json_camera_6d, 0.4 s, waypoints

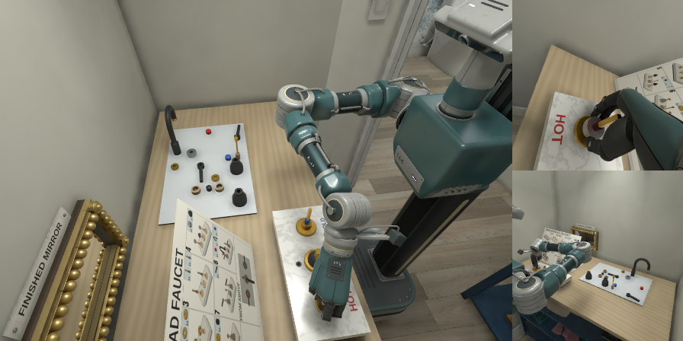R 167 289 591, 1 69 72, -28 70 -66, 30, tips 15 25 124, 24 70 126, 6 69 125, -10 42 56, -22 41 51. Base. Camera 717, -2 -67 -74
{"arm": {"position": [0.167, 0.289, 0.591], "rotation": [0.960, 0.197, -0.199, -0.280, 0.697, -0.660], "gripper": 0.030, "thumb": [0.015, 0.025, 0.124], "index": [0.024, 0.070, 0.126], "middle": [0.006, 0.069, 0.125], "ring": [-0.010, 0.042, 0.056], "little": [-0.022, 0.041, 0.051]}, "base": [0.000, 0.000, 0.000]}

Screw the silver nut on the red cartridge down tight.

{"arm": {"position": [0.165, 0.289, 0.590], "rotation": [0.402, 0.656, -0.638, -0.916, 0.293, -0.275], "gripper": 0.015, "thumb": [0.016, 0.036, 0.122], "index": [0.023, 0.063, 0.124], "middle": [0.006, 0.064, 0.123], "ring": [-0.010, 0.044, 0.055], "little": [-0.021, 0.042, 0.051]}, "base": [0.000, 0.000, 0.000]}
